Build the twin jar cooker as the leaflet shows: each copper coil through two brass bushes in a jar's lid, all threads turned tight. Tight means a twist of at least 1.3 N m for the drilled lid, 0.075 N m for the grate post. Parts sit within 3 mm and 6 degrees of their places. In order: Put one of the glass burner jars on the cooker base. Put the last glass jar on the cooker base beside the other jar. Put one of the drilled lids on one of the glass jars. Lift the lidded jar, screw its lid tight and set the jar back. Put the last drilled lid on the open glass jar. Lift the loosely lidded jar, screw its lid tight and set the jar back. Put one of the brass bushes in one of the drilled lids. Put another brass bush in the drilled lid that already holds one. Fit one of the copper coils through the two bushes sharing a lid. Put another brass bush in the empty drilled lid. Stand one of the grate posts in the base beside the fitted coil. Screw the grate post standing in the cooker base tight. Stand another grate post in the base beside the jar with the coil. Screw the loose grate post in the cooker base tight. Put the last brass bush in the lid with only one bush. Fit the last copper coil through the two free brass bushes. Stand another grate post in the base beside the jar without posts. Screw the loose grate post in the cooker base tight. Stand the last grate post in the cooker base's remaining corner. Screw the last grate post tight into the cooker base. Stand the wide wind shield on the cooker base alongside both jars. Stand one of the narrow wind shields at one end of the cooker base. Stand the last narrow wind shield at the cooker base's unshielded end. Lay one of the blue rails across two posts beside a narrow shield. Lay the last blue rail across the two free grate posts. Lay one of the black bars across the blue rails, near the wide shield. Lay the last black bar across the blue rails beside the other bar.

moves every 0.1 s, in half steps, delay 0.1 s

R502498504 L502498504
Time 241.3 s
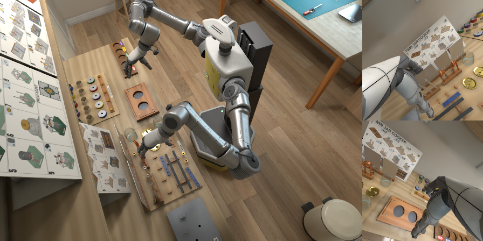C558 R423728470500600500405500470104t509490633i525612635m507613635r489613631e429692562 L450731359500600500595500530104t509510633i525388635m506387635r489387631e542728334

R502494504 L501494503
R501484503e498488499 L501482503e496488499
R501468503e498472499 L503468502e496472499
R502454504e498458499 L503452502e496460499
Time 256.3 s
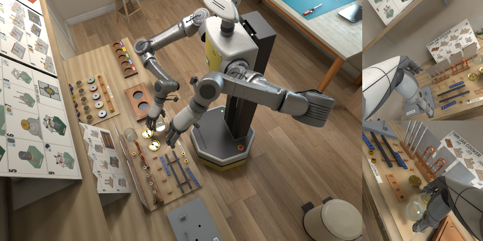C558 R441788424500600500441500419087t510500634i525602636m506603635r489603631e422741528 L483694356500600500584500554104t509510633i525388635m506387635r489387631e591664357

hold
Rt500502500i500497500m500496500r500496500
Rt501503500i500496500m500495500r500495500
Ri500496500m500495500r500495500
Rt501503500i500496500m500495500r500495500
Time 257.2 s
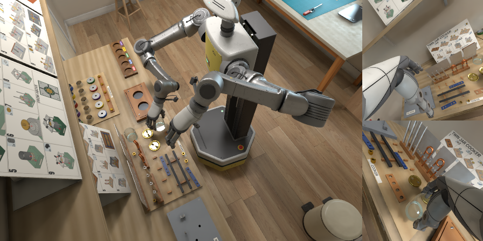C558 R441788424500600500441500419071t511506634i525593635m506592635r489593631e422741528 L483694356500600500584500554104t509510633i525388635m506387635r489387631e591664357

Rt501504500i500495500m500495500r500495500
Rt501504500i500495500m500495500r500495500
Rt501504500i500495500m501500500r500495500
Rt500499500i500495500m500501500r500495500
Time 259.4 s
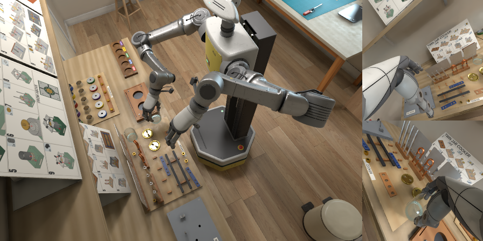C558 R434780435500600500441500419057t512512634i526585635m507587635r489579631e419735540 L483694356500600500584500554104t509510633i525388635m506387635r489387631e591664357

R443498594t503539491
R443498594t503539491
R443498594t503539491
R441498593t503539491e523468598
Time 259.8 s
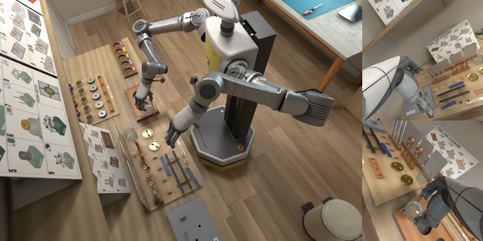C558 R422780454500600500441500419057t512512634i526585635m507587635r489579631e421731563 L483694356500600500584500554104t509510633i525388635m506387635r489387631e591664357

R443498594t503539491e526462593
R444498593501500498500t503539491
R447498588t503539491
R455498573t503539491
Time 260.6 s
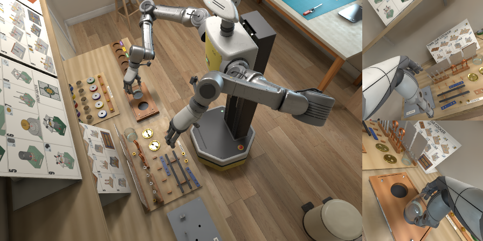C558 R402780484501600500442501419057t512512634i526585635m507587635r489579631e431720593 L483694356500600500584500554104t509510633i525388635m506387635r489387631e591664357

Rt503539491
Rt503539491
Rt503539491
Rt503539491
R502500501t503539491
Rt503539491
Rt503539491
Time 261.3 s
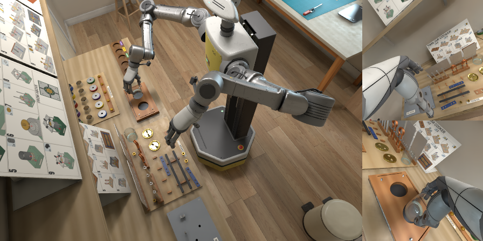C558 R402780484501600500442501419057t512512634i526585635m507587635r489579631e431720593 L483694356500600500584500554104t509510633i525388635m506387635r489387631e591664357

Rt503539491
Rt503539491
R503498502499500502500t503539491
R504502505494500505500t503539491
R504504508489500509500t503539491
R505506511488500511500t503539491
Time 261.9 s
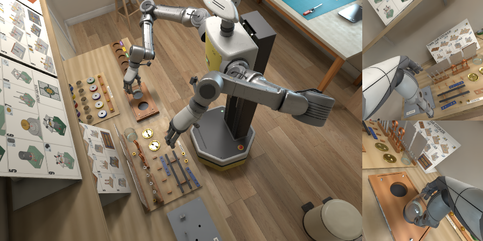C558 R402780484499600499442499419057t512512634i526585635m507587635r489579631e432721594 L483694356500600500584500554104t509510633i525388635m506387635r489387631e591664357

R506506509489500509500t503539491
R504508505t504539491r501496499
R503508502t504539491
R502506501t504539491
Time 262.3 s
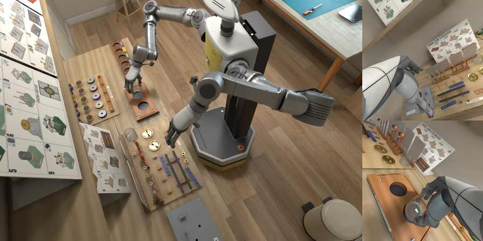C558 R403782486493599492442489419057t512512634i526585635m507587635r489579631e435726598 L483694356500600500584500554104t509510633i525388635m506387635r489387631e591664357

R503504502t504539491
R505504503t504539491i497477496
R505502506t504539491
R504502505t504539490i497477495
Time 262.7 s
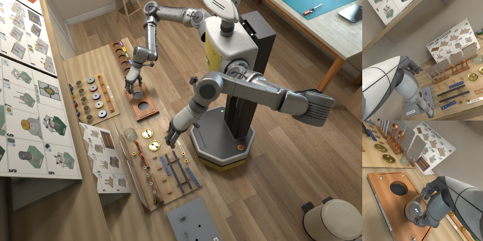C558 R403783486494599492442490419057t512512634i525585636m507587635r490579631e436727598 L483694356500600500584500554104t509510633i525388635m506387635r489387631e591664357

Rt504539491
R500502500502500497500t504539491
R499500497505500496500t504539491
R499502497508500496500t504539491r500497500
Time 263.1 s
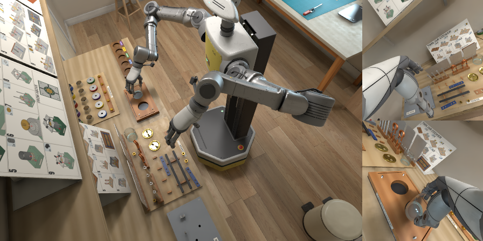C558 R403784486495600493442491419057t512512634i525585636m507586635r489579631e435726597 L483694356500600500584500554104t509510633i525388635m506387635r489387631e591664357

R499502497508500496500t504539491
R498504496507500493500t504539491
R498506496507500493500t504539491
R498510499506500495500t504539491e488494482
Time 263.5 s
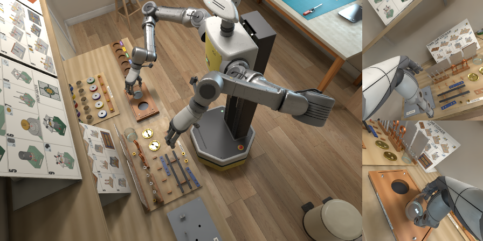C558 R403785485499600498442498419057t512512634i525585636m507586636r489579631e432724594 L483694356500600500584500554104t509510633i525388635m506387635r489387631e591664357

R500512500504500498500t504539491e492496487
R502514501t504539491
R502514501t504539491
R502508501t504539491
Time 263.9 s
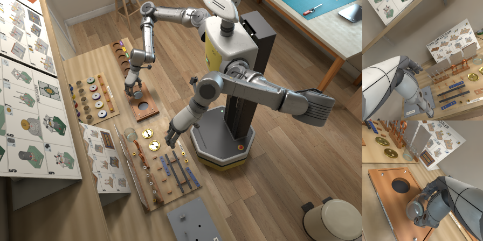C558 R402787485501600501442501419057t512512634i525585636m507587636r489579632e431724592 L483694356500600500584500554104t509510633i525388635m506387635r489387631e591664357

R502504501t504539491
Rt504539491
Rt504539491
R502498501t504539491
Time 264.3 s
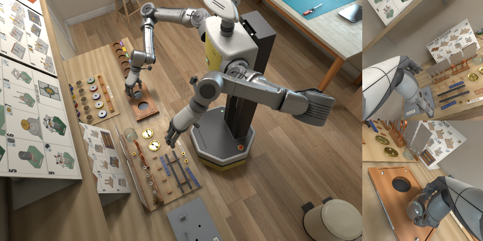C558 R402789485500600501442501419057t512512634i525585636m507586636r489579632e431725592 L483694356500600500584500554104t509510633i525388635m506387635r489387631e591664357

Rt504539491
Rt502530495i498482497m499489498r500498499
Rt501510499i499494499m500496499r500499500
Rt500499500i500501500m501500500r500501500
Rm500501500
Ri500501500m500501500r500501500
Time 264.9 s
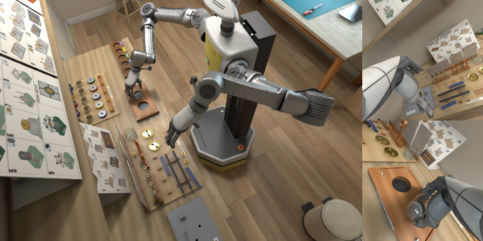C558 R402789485500600501442501419062t512509634i525587636m507588636r489580631e431725592 L483694356500600500584500554104t509510633i525388635m506387635r489387631e591664357

Rt500501500i500501500m500501500r500501500
Rt500498500i500503500m500503500r500503500
Rt499495500i500506500m500506500r500509500
Rt499493500i500508500m500508500r500514500
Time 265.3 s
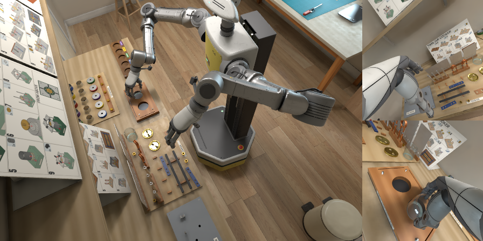C558 R402788485500600501442501419068t511507634i525590636m507591636r489584632e431725592 L483694356500600500584500554104t509510633i525388635m506387635r489387631e591664357

R501500503i500509500m500509500r500515500
Rt500498500i500505500m500505500
hold
hold
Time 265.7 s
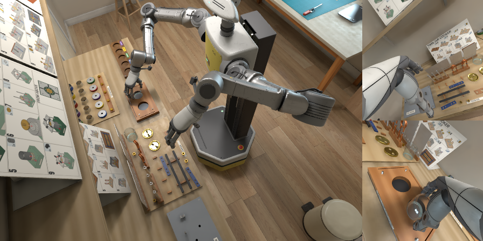C558 R402789485500600501442501419080t511503634i525598636m507599636r489599632e431725592 L483694356500600500584500554104t509510633i525388635m506387635r489387631e591664357

hold
R502496501
R502490501
R502480501t500501500
R502468501
R503458502
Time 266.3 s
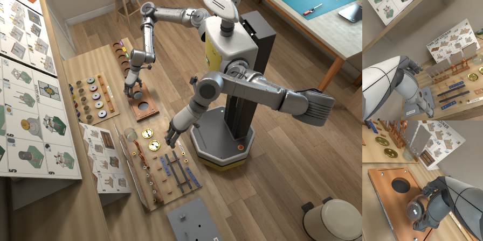C558 R402786485500600501442501419080t511503634i525598636m507599636r489599632e431724592 L483694356500600500584500554104t509510633i525388635m506387635r489387631e591664357

R503458502
R502466501
R500482500
R501494503
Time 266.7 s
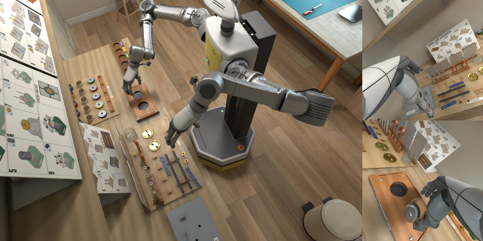C558 R402779485500600501442501419079t511503634i525598636m507599636r489599632e431719593 L483694356500600500584500554104t509510633i525388635m506387635r489387631e591664357

hold
hold
R502484482500494500500t500498500i500503500m500502500r500503500
R501468460500488500500t499496500i500504500m500504500r500504500
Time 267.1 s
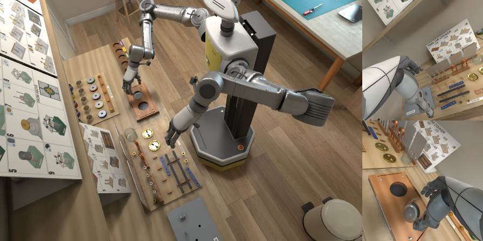C558 R402778484501600501443501418080t511503634i525599636m507600636r489600632e430718592 L483694356500600500584500554104t509510633i525388635m506387635r489387631e591664357

R499454431500480500500
R499450412500476500500
R501458396500470500500e457470407
R501472389500468500500
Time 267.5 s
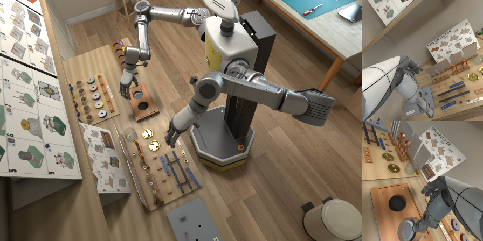C558 R402770469501600501454501411087t510499634i525602636m507603636r489603632e425714582 L483694356500600500584500554104t509510633i525388635m506387635r489387631e591664357

R497486387497466501500
R499494385497466501500
R499498385497466501500
R499498385499466502500
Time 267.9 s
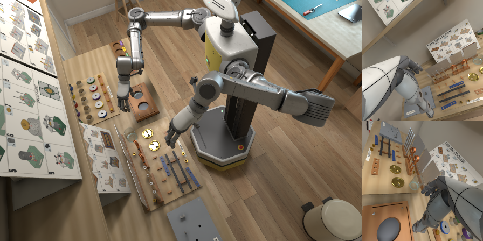C558 R401768443501600502480502402087t510499634i525602636m507603636r489603632e416711554 L483694356500600499584500554104t509510633i525388635m506387635r489387631e591664357

R500502386497466501500
R499510388497466501500
R499522395497470501500
R498530407498472503500
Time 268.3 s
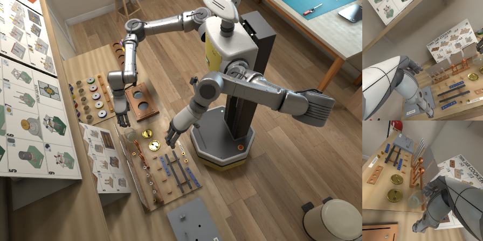C558 R401770419501600501504501400087t510499634i525602636m507603636r489603632e416713529 L483694356500600500584500554104t509510633i525388635m506387635r489387631e591664357

R498530428498478503500e519520409
R498524453499486502500 Le495500497
R500512478497494501500
hold
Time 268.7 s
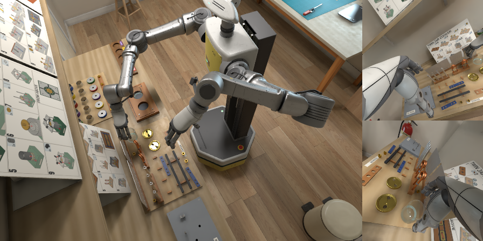C558 R401775407501600501516501401087t510499634i525602636m507603636r489603632e419716515 L483694356500600500584500554104t509510633i525388635m506387635r489387631e591664357

R501500506499500502500
hold
R501500503
R502510504
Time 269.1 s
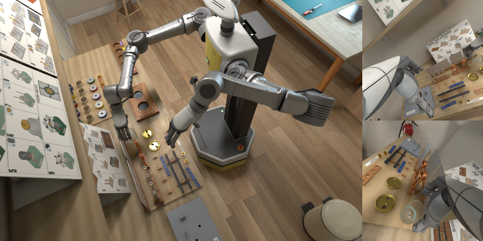C558 R400775407500600500516500401087t510499634i525602636m507603636r489603632e419716516 L483694356500600500584500554104t509510633i525388635m506387635r489387631e591664357

R502522508
R502530508
R501530506
R502530504
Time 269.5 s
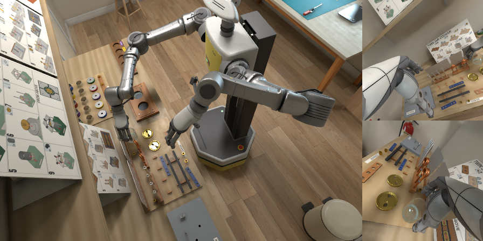C558 R400780408500600500516500401087t510499634i525602636m507603636r489603632e419719516 L483694356500600500584500554104t509510633i525388635m506387635r489387631e591664357

R501530503
R502528501
R503524502499500502500
R502516504
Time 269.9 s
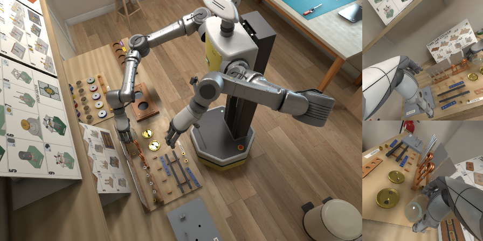C558 R400787408500600500516500401087t510499634i525602636m507603636r489603632e420724515 L483694356500600500584500554104t509510633i525388635m506387635r489387631e591664357

hold
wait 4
R502496504
hold
hold
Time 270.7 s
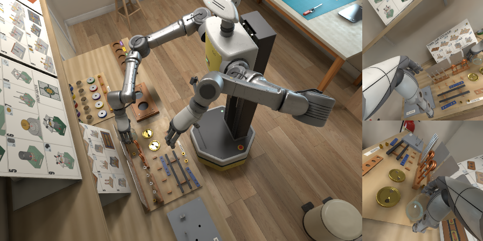C558 R400788408500600500516500401087t510499634i525602636m507603636r489603632e420724516 L483694356500600500584500554104t509510633i525388635m506387635r489387631e591664357

hold
Rt500502500i500498500m500497500r500497500
Rt501504500i500496500m500496500r500496500
Ri500496500m500496500r500496500
Rt501504500i500496500m500496500r500496500
Rt501504500i500496500m500495500r500496500
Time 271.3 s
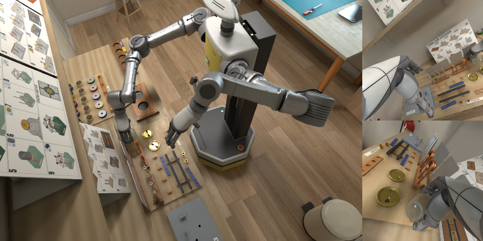C558 R400788408500600500516500401080t511503634i525598636m507599636r489599632e420724516 L483694356500600500584500554104t509510633i525388635m506387635r489387631e591664357

Rt501504500i500496500m500495500r500496500
Rt501504500i500496500m500495500r500495500
Rt501504500i500496500m500495500r500495500
Rt501504500i500496500m500495500r500495500
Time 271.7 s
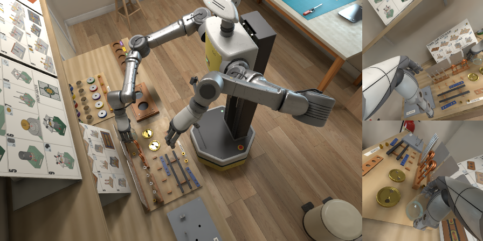C558 R400788408500600500516500401068t512508634i525593636m507592636r489593632e420724516 L483694356500600500584500554104t509510633i525388635m506387635r489387631e591664357

Rt501504500i500496500m500495500r500495500
Rt501504500i500495500m500500499r500495500
Rt500499500i500495500r500495500
Rt500501500i499500500m500499500
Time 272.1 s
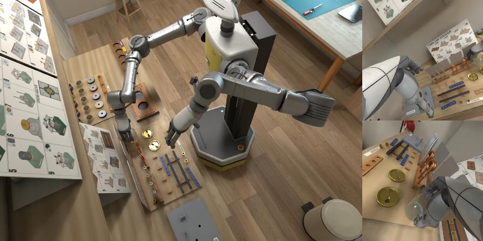C558 R400788408500600500516500401062t512511634i525588636m507590636r489587632e420724516 L483694356500600500584500554104t509510633i525388635m506387635r489387631e591664357

Rt501515499i499493499m500495500
Rt502530496i499486498m500491499
Rt503539491i499479496m499488497
Rt503537491
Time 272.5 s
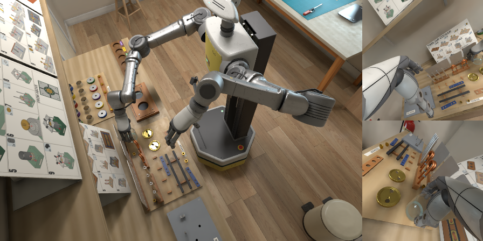C558 R400788408500600500516500401059t512514634i525587635m507589635r489584632e420724516 L483694356500600500584500554104t509510633i525388635m506387635r489387631e591664357

Rt503537491i498477496m500485497r500497500
Rt503537491m500485497
Rt503537491
Rt503537490r500494499
R501488503t503537490
R501474503t503537490
R503458509500502500500t503538490
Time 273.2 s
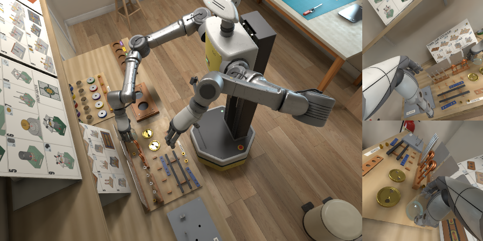C558 R400787408500600500516500401057t513514634i525587635m507589635r489582632e420723516 L483694356500600500584500554104t509510633i525388635m506387635r489387631e591664357

R506448519t503538491
R510444538500506500500t503538491
R516444565500508500500t503538490e481460570
R521454587500512500500t502538490
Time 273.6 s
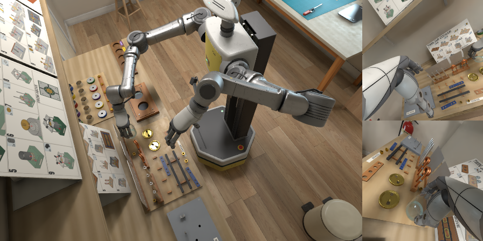C558 R402777413499600500513501401057t513514634i525587635m507589635r489581631e417716526 L483694356500600500584500554104t509510633i525388635m506387635r489387631e591664357

R524470599498514499500t502538490
R527486603499514497500t502538490
R527496606502514497500t502538490
R525502605501514498500t502538490
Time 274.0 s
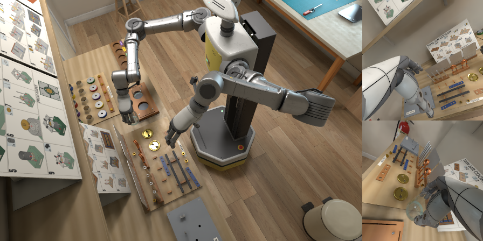C558 R406771433499600500504500400057t513514634i525587635m507589635r489581631e416713548 L483694356500600500584500554104t509510633i525388635m506387635r489387631e591664357

R527508606501514498500t502538490
R526516600501512498500t502538490e517500592
R523528591501510498500t502538490e521510582
R519534571501508498500t502538490e519516561
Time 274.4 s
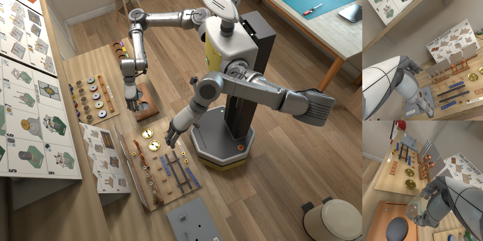C558 R411773451499600500495500400057t513514634i525587635m507589635r489581631e418714564 L483694356500600500584500554104t509510633i525388635m506387635r489387631e591664357

R514530551501508498500t502538490e515518542
R509520530t502538490
R504506515t502538490
Rt502538490
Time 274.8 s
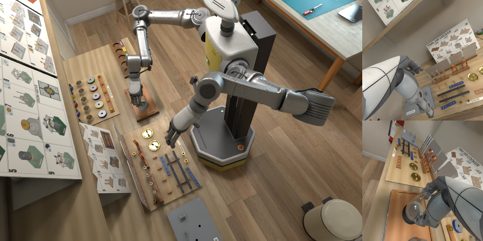C558 R413779462500600500490500401057t513514634i525587635m507589635r489581631e422717575 L483694356500600500584500554104t509510633i525388635m506387635r489387631e591664357

Rt502538490
R502498501t502538490
Rt502538490
Rt501538490
R502500501t501538490
Rt501538490
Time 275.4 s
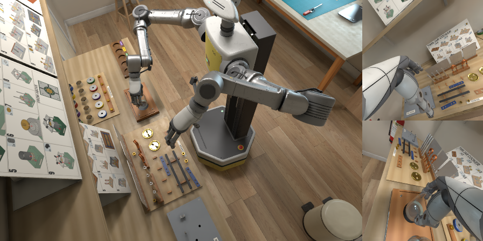C558 R413779462500600500490500401057t513514634i525587635m507589635r489581631e422717575 L483694356500600500584500554104t509510633i525388635m506387635r489387631e591664357

Rt501538490
Rt501538490
Rt501538490
R501498503t501538490
R500506507487500501500t501538490
R499514512479500503500t501538490
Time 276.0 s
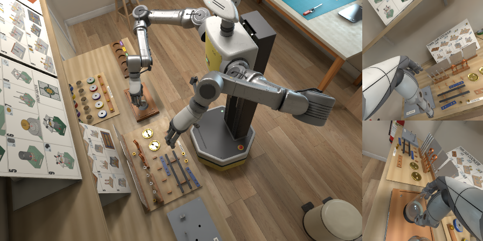C558 R413780462500600498490498401057t513514634i525587635m507589635r489581631e422718576 L483694356500600500584500554104t509510633i525388635m506387635r489387631e591664357

R501516513483500500500t501538490
R500510507t501538490
R501506503497500501500t501538490
R502504501t501538490
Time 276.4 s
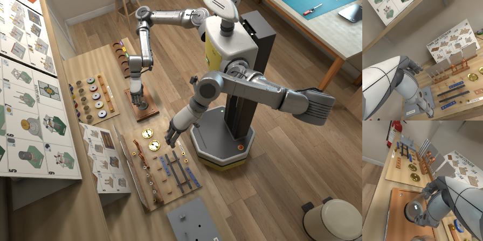C558 R413783463499599490490490401057t513514634i525587635m507589635r489581631e425723580 L483694356500600500584500554104t509510633i525388635m506387635r489387631e591664357

R502502504t501538490
R503502507t501538490
Rt501538490
R502500504503500499500t501538490
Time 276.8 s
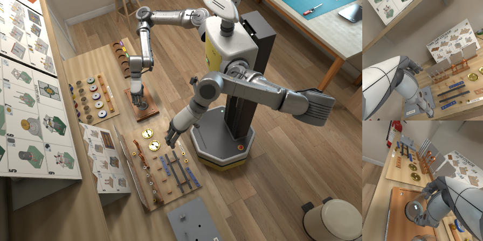C558 R413784464499599490490490401057t513514634i525587635m507589635r489581631e425724581 L483694356500600500584500554104t509510633i525388635m506387635r489387631e591664357

R502500501506500499500t500538490
R501502498507500500500t500538490
R499502497507500500500t500538490
R499502497508500498500t500538490
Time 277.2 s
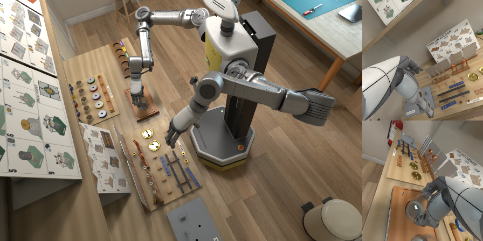C558 R413784464499600494490494401057t513514634i525587635m507589635r489581631e424722579 L483694356500600500584500554104t509510633i525388635m506387635r489387631e591664357

R501504496510500500500t500538490
R501506496510500500500t500538490
R502510497507500500500t500538490
R501512498506500499500t500538490
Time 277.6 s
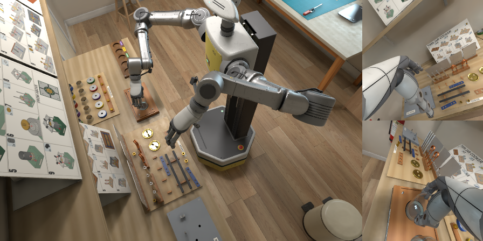C558 R413785462500600501490501401057t513514634i525587635m507589635r489581631e422721574 L483694356500600500584500554104t509510633i525388635m506387635r489387631e591664357

R500516500t500538490
R499518502t500538491
R497520505t500538491
R497520505t500538491
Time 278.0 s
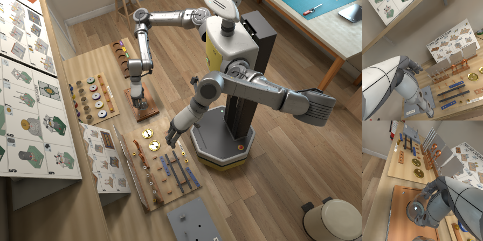C558 R414786462500600503490503401057t513514634i526586635m507588635r489581631e422721572 L483694356500600500584500554104t509510633i525388635m506387635r489387631e591664357

R495518507t500538491r500497500
Rt503538491m499487498r500496499
Rt503538491
Rt503538491
